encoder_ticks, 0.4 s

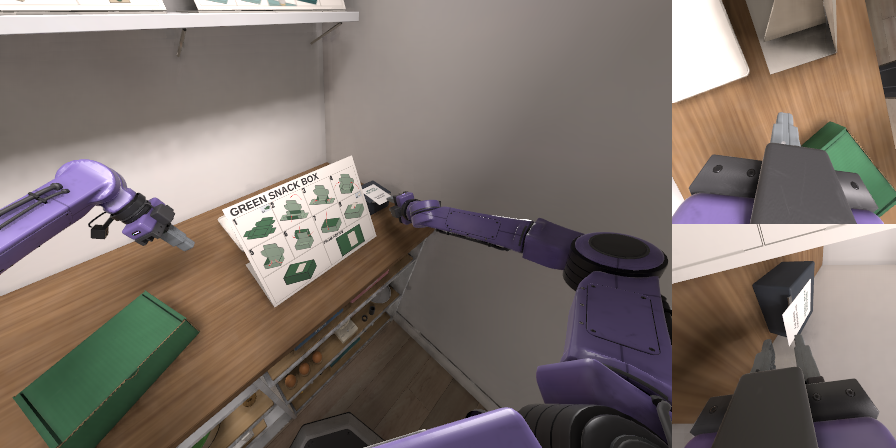R joints 98 59 62 89 -142 -30 -19, 713 -354 93, 87 2 -50, 48 23 85, 30. L joints 107 54 75 78 -29 -100 -37, 575 277 175, 0 -38 -93, -100 0 0, 0. Torso joints 747. Base. Head -12 44. Camera 129 -18 607, 70 -15 -69, -21 -98 0
3166,2716,2753,3060,437,1706,1834,30,3271,2658,2904,2940,1722,913,1630,0,747,0,0,2048,1911,2548

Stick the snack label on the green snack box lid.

3124,2608,2767,2914,471,1752,1806,30,3270,2659,2904,2940,1722,914,1629,0,748,0,0,2048,1911,2548
